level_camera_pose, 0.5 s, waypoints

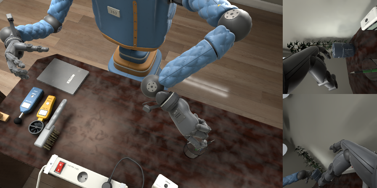R -348 558 455, 95 -4 -31, -31 -24 -92, 96, tips 17 -13 122, 29 106 124, 6 107 125, -18 107 121. L 219 622 224, 83 56 -3, -15 28 95, 35, tips 17 -11 112, 27 -81 114, 6 -44 75, -13 -41 66. Camera 1613, 3 87 50, 100 -3 0
R413639364595496469469476408096t500500500i500500500m500500500r500500500 L555655306583556497485528595035t500500500i500500500m500500500r500500500

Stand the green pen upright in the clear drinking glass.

done
